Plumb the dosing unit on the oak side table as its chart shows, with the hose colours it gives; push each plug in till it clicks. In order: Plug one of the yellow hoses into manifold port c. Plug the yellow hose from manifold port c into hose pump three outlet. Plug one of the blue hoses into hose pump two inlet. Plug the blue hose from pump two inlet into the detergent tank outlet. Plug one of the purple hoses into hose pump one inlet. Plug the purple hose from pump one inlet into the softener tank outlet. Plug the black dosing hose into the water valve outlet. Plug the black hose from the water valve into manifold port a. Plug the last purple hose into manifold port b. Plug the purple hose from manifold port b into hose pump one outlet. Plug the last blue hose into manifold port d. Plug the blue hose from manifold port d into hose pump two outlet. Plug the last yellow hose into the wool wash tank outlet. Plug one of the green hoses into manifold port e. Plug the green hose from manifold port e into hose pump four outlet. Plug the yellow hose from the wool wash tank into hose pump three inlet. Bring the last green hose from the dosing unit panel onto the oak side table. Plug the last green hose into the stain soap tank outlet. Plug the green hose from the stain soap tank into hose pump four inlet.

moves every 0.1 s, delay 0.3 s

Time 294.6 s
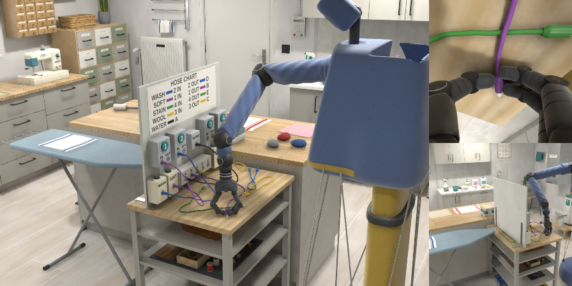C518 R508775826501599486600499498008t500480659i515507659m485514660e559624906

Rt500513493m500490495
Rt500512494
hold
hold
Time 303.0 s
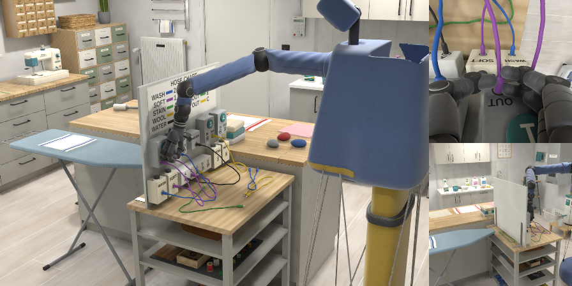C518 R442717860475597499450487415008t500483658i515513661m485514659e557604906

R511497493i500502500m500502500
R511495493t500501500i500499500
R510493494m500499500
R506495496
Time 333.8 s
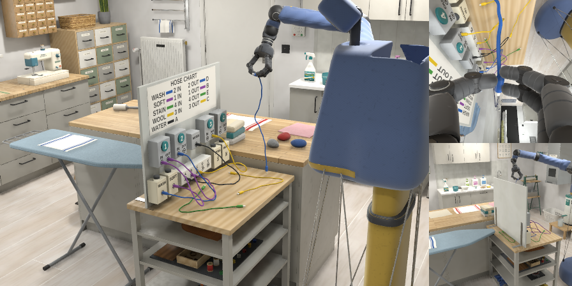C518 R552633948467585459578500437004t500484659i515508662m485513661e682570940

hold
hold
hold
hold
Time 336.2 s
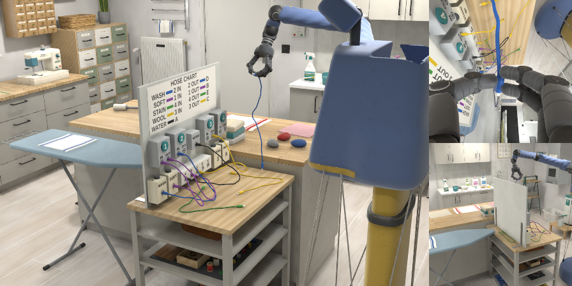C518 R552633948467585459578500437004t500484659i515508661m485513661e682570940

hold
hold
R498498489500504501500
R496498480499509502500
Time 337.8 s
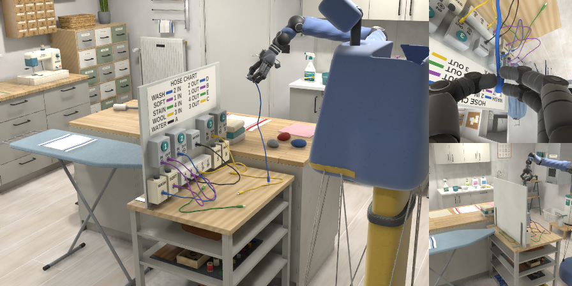C518 R542631911435574484525502403003t500484659i515507661m485513661e703586938

R491523480497517503500e488495503
R493536493498516501500
R495543505498513499500
R497547514498510498500
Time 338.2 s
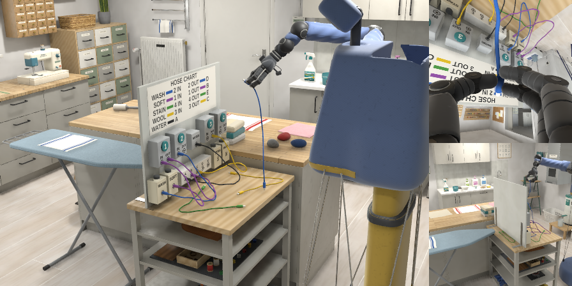C518 R537637899429570500498499400003t500484659i515507661m485513661e698583939

R498547519499508498500e496511502
R498547520499508497500
R496546519498508497500
R493547518498508496500
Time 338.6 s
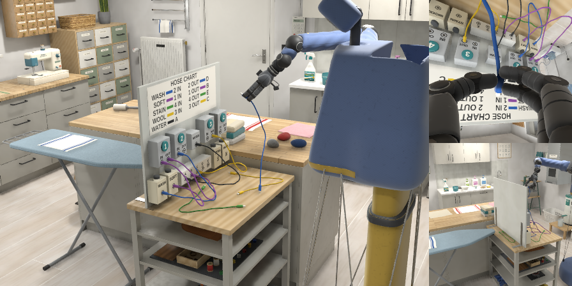C518 R535657905431572510482496402003t500484659i515507661m485513661e692585941

R488547515497508494500e468499507
R481545512496508492500e454492508
R474542509495508489500e439488507
R470540506494508488500e432491505
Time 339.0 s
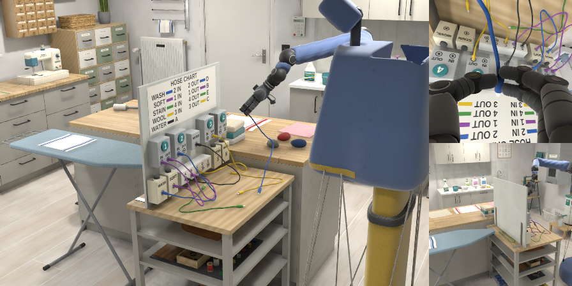C518 R532678914438577515470494405003t500484659i515507661m485513661e682586943

R467537503494507487500e426491501
R465536501493507487500e424494497
R468539502493506487500e431504495
R472542503493505489500e441512494
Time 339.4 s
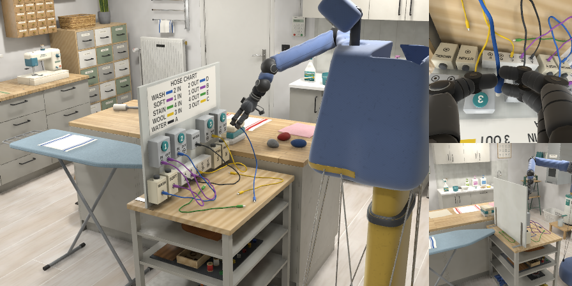C518 R519696917453587514458492410003t500484659i515507661m485513661e652581945

R478545504494503491500e452516494
R483547505495501493500e459522494
R487549505495500494500e467528495
R488550504495499495500e468531494
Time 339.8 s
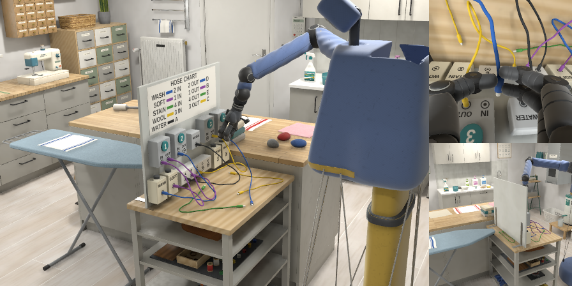C518 R508713919468594508450490414003t500484659i515507661m485513661e631583943

R485549502496498497500e470529493
R482547500497497499500e469530491
R481541499498497500500e472529491
R480533500
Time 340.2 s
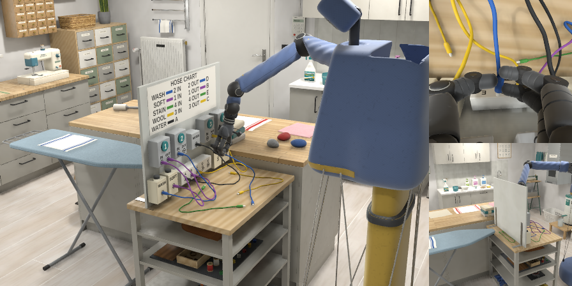C518 R501738921477597499450488414003t500484659i515507661m485513661e611595939

R481526500500499501500
R483517500
R491509499
Rt500509495i500492495m500491496
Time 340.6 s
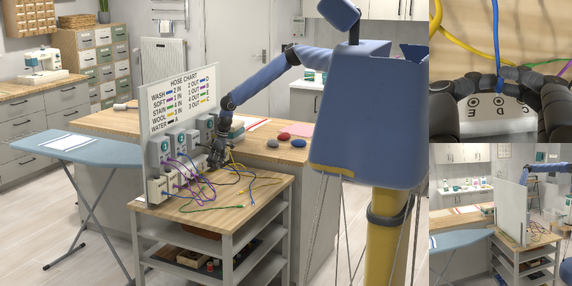C518 R492754922478597496453486413003t500484659i515507661m485513661e599606935

R500498499t500508496i500493496m500492497
Rm500493497
hold
Rm500493496
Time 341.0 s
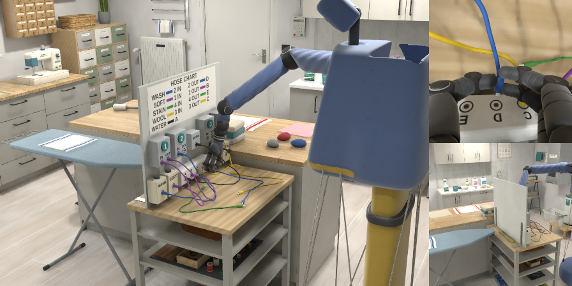C518 R490756922477597496453486413003t500484659i515507661m485513661e597608934

R500499499
R500499500
hold
hold
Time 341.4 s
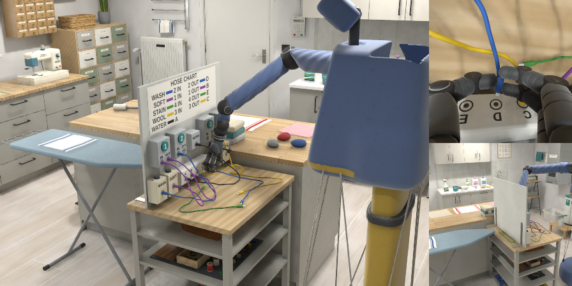C518 R489756922477597497453486413003t500484659i515507661m485513661e597608934

hold
R495496502501501500500
R490495505501502501500
R489496505
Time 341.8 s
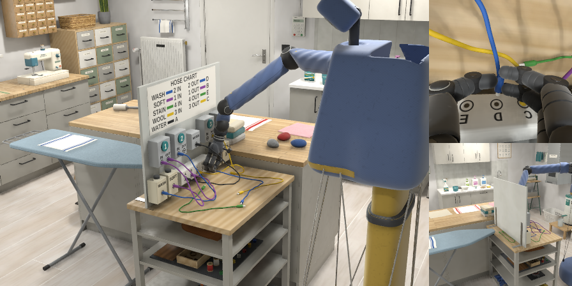C518 R489756922477597497453486413003t500484659i515507661m485513661e597608934

R492499504
R494499503
R495498502e493500496
R496498501
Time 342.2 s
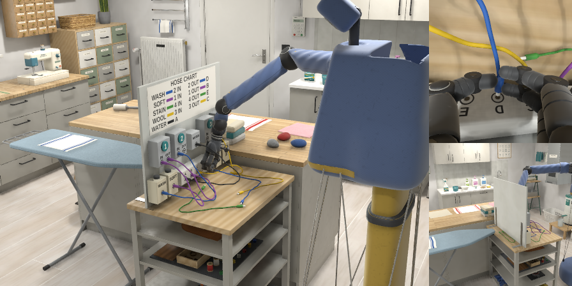C518 R485756925476597497452486414003t500484659i515507661m485513661e595609933

R496498501
Rt500509495i500492495m500492496
Rt500510495i500491495
R498498500t500511494i500490494m500491495
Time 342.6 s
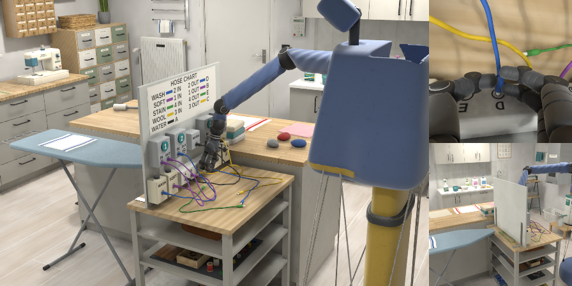C518 R484756926477597498452486413004t500484659i515507661m485513661e593608932

hold
R498498500
R497498501t500516490i500486491m500486492
R495498502t500521486i500482488m500482489
R494499502t500522485i500482487m500481488
R493498503
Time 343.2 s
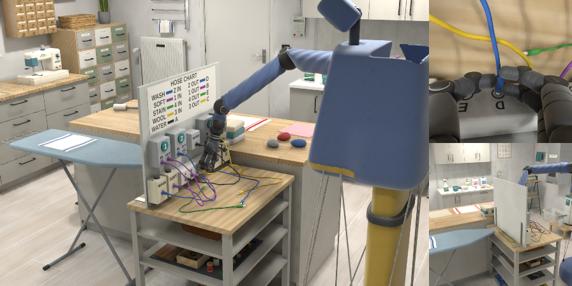C518 R484756926476597498452486413003t500484659i515507661m485513661e593608932

R492498503i500482488
R490498504
R491498504
hold
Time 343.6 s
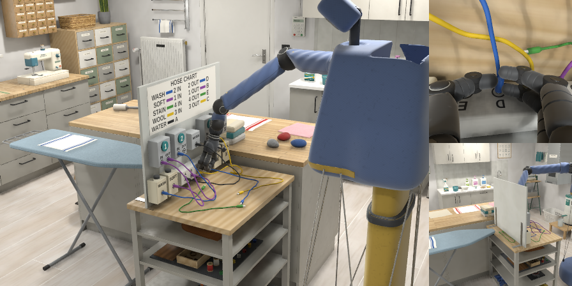C518 R483756927477597497452486413002t500484659i515506661m485513661e592609931

hold
R497498501t500521486i500483489m500481489
R500498499t500513491i500492493m500488493
R501498498t500500497i500508498m500502497
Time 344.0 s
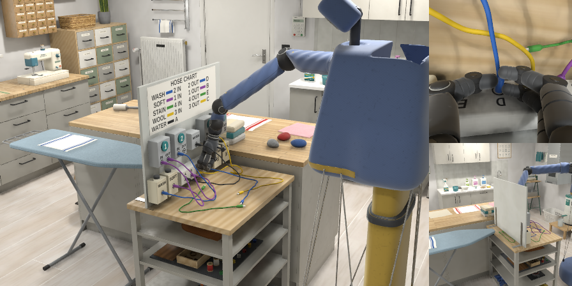C518 R482756927477597497452486413002t500485659i515505660m485513661e591609931

Rt500491500i500514499m500510499
R503497496t500490501i500517500m500511500
R506497494t500490501i500514500m500510501
R509497493t500496500i500507500m500504500
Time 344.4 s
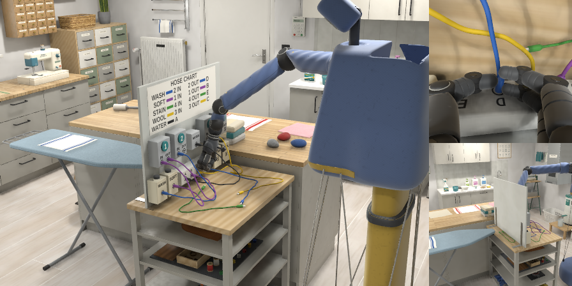C518 R482756927476597498452486414004t500484658i515508660m485513660e592609931

R511497493i500501500m500501500
R511495494t500501500
R510494494
R506494496
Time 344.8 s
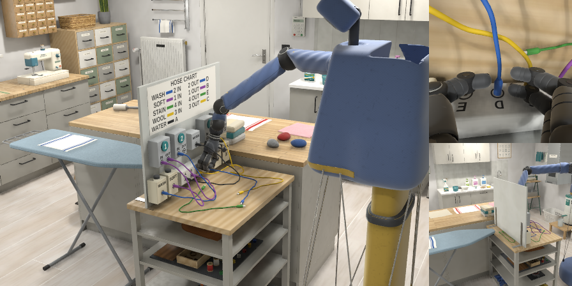C518 R484755925476597498452486413028t500474658i515525660m485524660e595608933

R503497497
hold
R501499499
hold
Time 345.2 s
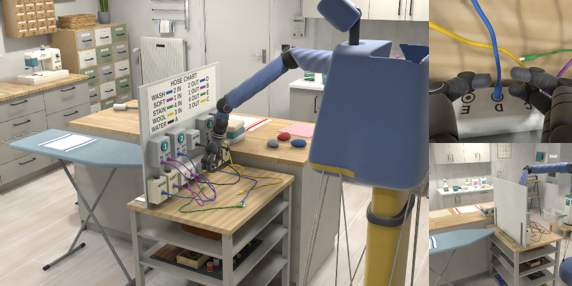C518 R488754924476597498452486413027t500475658i515524660m485524660e597607934

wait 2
R501498499
hold
R501499499
Re497499498
hold
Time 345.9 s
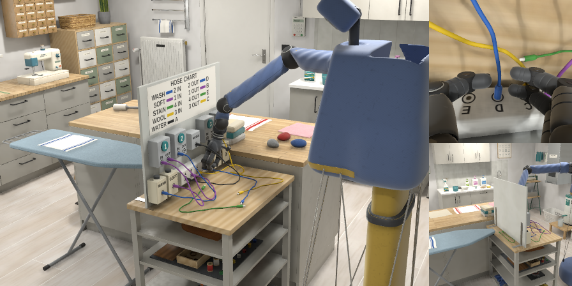C518 R488754924476597498452486414026t500475658i515524660m485524660e598607934

R504492497
R510483495
R518471495503496499500e517490509
R524462495508489497500e518485507
